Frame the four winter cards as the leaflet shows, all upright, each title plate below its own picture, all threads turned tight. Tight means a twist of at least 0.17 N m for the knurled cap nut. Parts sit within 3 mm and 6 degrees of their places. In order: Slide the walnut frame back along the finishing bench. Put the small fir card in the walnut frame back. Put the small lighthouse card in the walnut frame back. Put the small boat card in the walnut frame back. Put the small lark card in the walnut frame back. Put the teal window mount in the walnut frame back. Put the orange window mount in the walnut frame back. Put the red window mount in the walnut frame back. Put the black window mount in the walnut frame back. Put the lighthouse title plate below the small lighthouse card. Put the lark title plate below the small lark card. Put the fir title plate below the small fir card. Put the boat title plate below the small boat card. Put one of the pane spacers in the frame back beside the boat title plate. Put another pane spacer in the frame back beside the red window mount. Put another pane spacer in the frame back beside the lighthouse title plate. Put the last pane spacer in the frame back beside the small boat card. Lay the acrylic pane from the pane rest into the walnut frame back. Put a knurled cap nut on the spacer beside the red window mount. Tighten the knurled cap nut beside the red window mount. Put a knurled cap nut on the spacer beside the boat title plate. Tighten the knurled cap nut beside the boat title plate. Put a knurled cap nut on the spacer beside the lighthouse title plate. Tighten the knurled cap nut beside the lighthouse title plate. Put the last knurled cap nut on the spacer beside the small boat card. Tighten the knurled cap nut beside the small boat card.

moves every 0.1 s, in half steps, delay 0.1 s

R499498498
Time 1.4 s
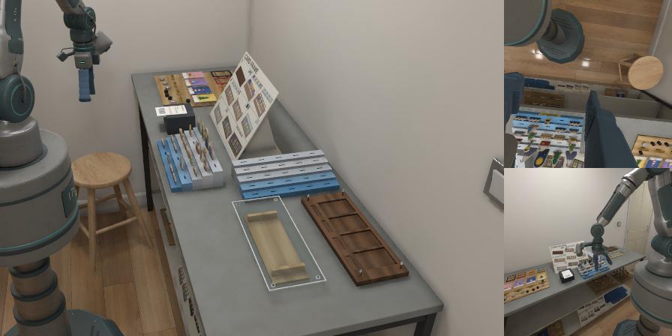C532 R367686669500600500488500599090e349551607

R499502498
R498516497e501518502
R498534497e500536503
R498550497e501550504
R499552498e502550506
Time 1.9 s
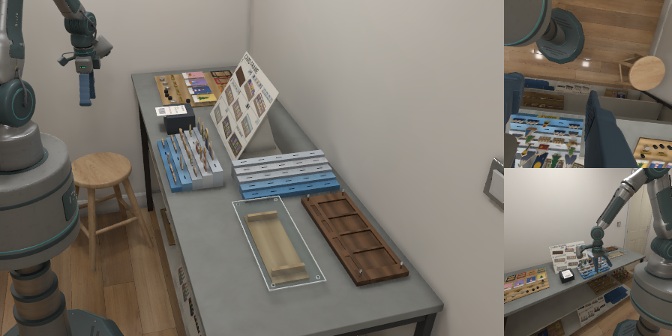C532 R367692669500600500488500599090e350557607

R499548498e501548504
R499542498e500546500
R499536498e499544496
R498524497e497536492
hold
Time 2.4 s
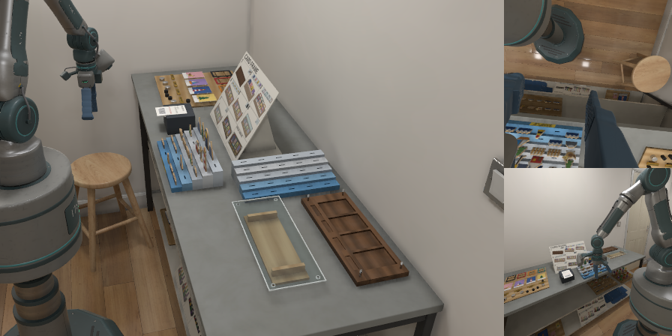C532 R367703669500600500488500599090e350566608

hold
hold
hold
hold
hold
B506503500
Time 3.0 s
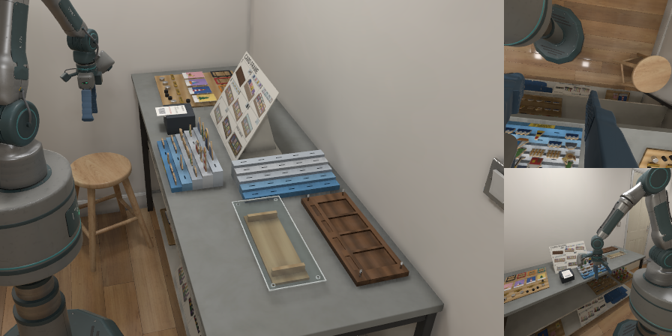C532 R367703669500600500488500599090e349568607

B517508500
B530515500
B542521500
B551525500
B557528500
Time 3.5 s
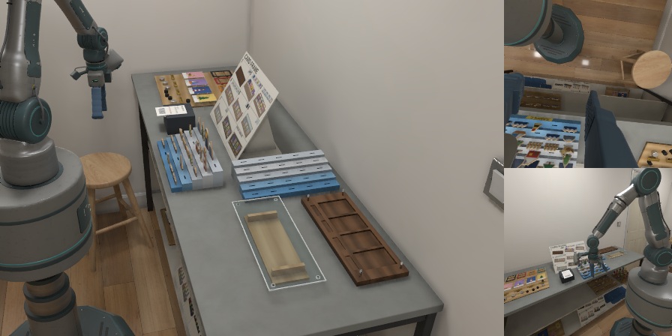C532 R376703675501600500488500599090e359569613

B558529500
B556528500
B551525500
B543521500
B531515500
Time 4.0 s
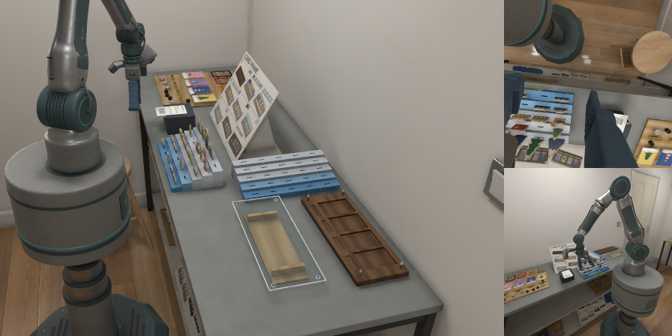C532 R403703692500600500488500599090e385569630

B518508500
hold
hold
hold
hold
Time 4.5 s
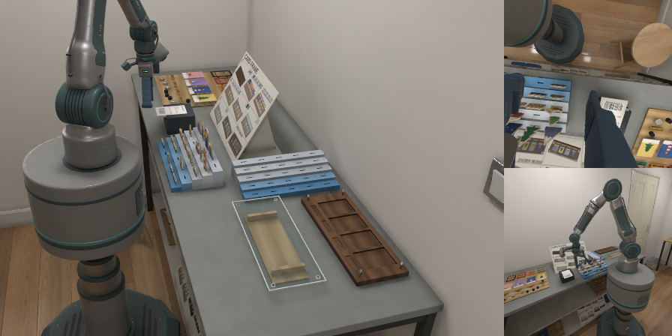C532 R410703696500600500488500599090e393568634

hold
hold
hold
R509480488500502500500
R522462476502504499462
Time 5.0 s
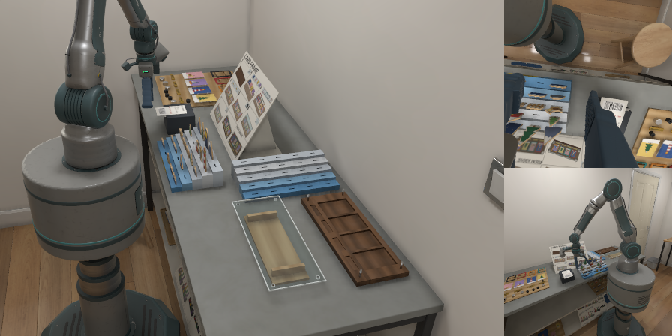C532 R411703697500600500488500599090e393569635

R550454447504514499500
R573464421506522501500
R592478407506528501500
R597488403504528499500
R598496400503528498500
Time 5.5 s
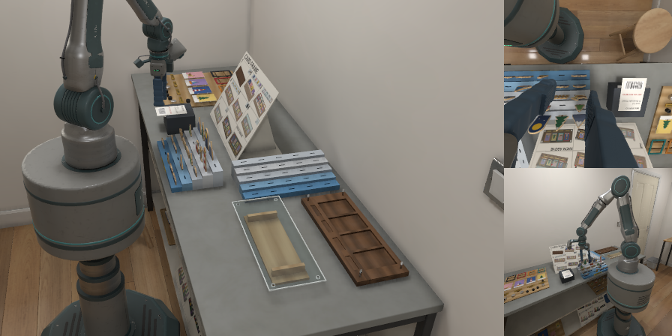C532 R427695681500600505504495600052e395564620

R598502400503528498500
R598506400505528496500
R598508400505526496500
R599508399502526496500
R600510401502526496500
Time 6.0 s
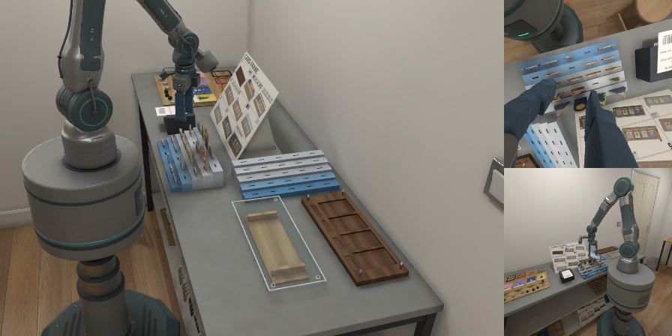C532 R455696654502599510529490595052e401563610

R600512401502526496500
R600512401504524495500
R599512399502524496500
R600512401502524496500
R600514401501526494500
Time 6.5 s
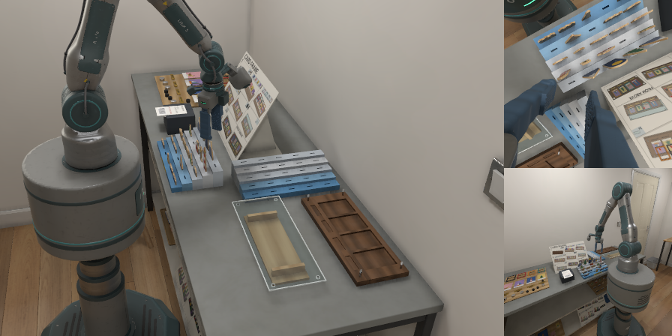C532 R478699632505599513547486587052e411565606

R599516402501526494500
R599516402501524494500
R600516401502524496500
R600516401504526495500
R600516401502526493500
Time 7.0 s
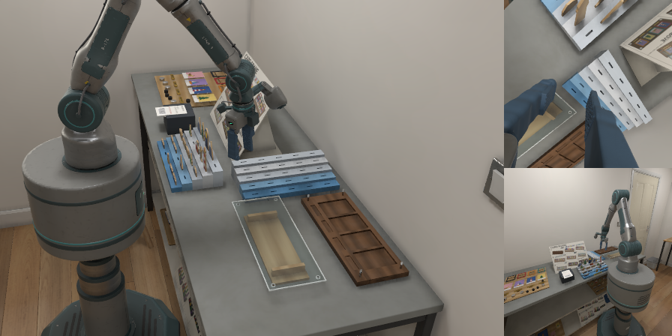C532 R503703608511598515564482575052e428571599

R599518402501524494500
R600518404501524494500
R602520402501526494500
R602520402502526493500
R599522402502524493500
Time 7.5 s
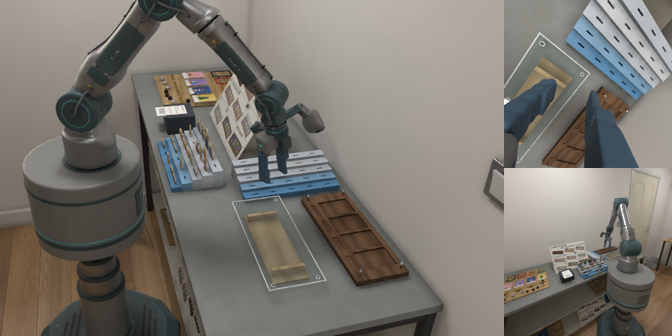C532 R529708583517598514578478559052e444582587

R599524402501524492500
R600526404500526493500
R601530405500526493500
R598536408500526493500
R591540411500526493500
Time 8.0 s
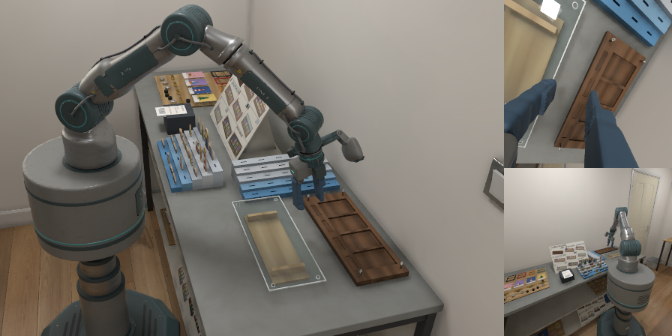C532 R554715559524596512588473540052e459599575

R575544427500520493500
R559544445501514494500
R537540467499508496500
R519532483
R508522494
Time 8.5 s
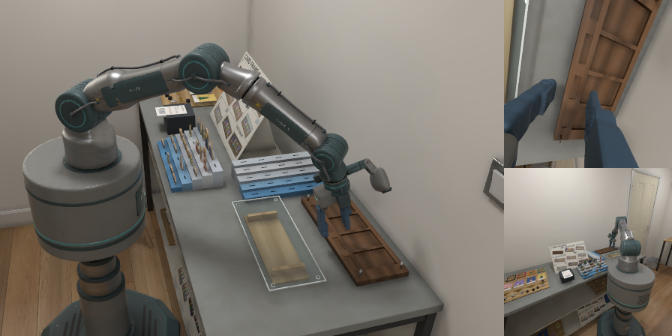C532 R570725544528596510591471528052e470620566

R503514498
hold
hold
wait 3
R498496504
R496494505
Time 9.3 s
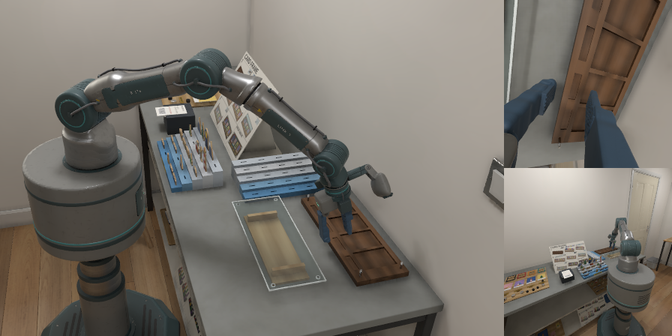C532 R571728543529595509591470528052e471624565

hold
hold
hold
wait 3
R501514502
R504532502
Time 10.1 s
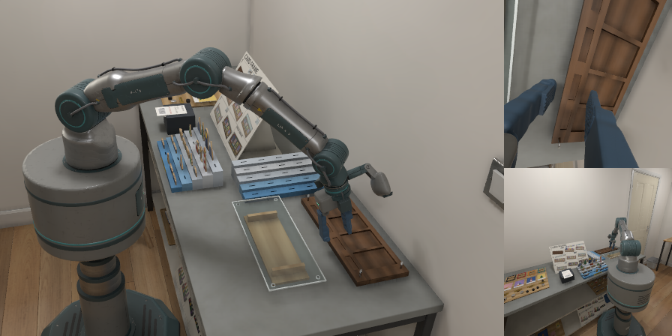C532 R570728543529595509591470528052e471623566

R504542502
R502534503
R500524503
R497518502
R496512501
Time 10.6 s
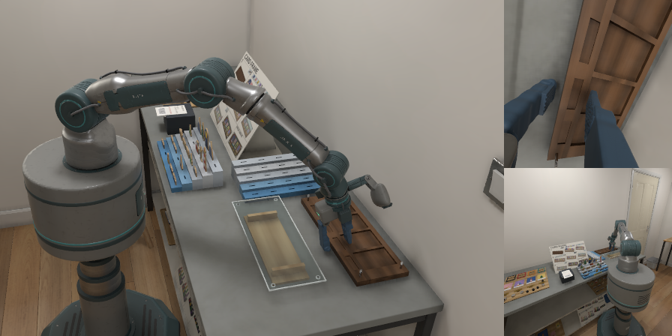C532 R572737544529595509591470528052e474629565

R494508499
hold
R496498501
R497496502500502500479
hold
R497496502500500500500
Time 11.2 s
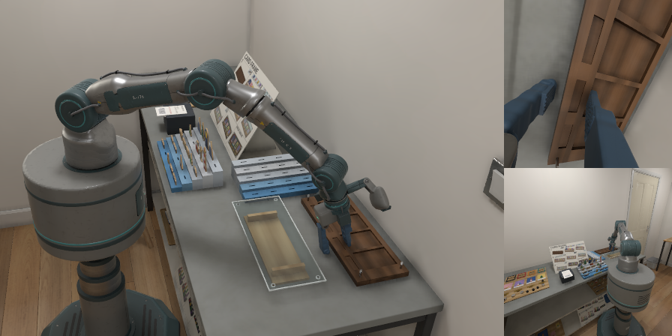C532 R571739543529595509591470527051e474630565

hold
hold
hold
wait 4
R485498497
R472498493
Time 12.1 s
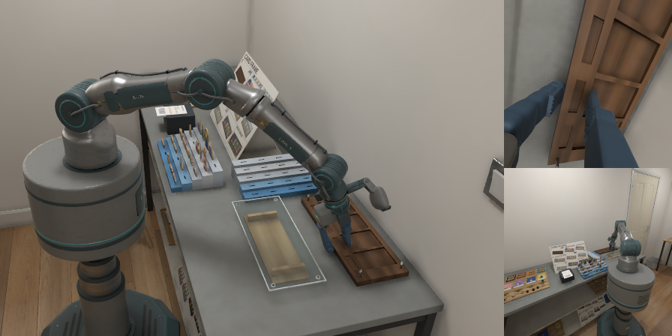C532 R571739543529595509591470528039e474630565

R462498489500502500500
R462498489
R462498489
R466498491
R472500493
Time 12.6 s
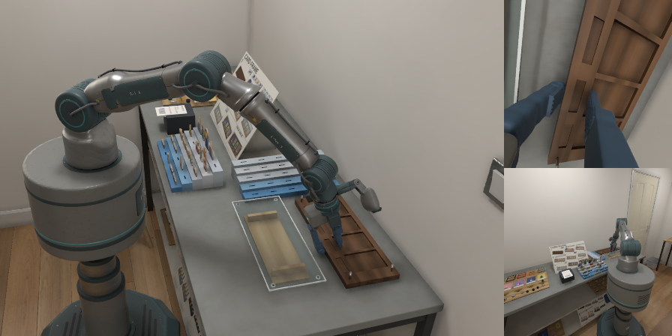C532 R564739541530595509591469526039e471624563

R479500496500500503490
R485500497
hold
hold
hold
